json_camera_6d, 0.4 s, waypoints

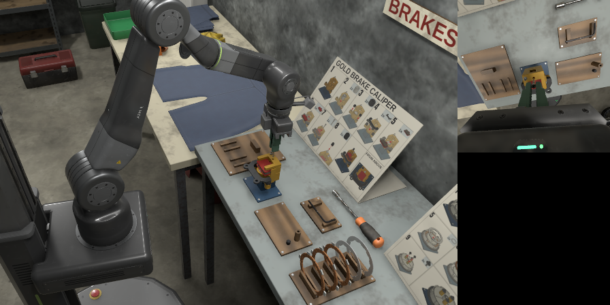R 134 -20 1248, -2 75 66, 27 64 -72, 9. Base. Camera 970, 2 -75 -66
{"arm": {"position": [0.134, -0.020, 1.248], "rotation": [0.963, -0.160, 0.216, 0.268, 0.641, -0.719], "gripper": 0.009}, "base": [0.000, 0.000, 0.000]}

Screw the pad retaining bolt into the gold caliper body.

{"arm": {"position": [0.135, -0.016, 1.252], "rotation": [0.964, -0.157, 0.213, 0.263, 0.642, -0.720], "gripper": 0.000}, "base": [0.000, -0.001, 0.000]}
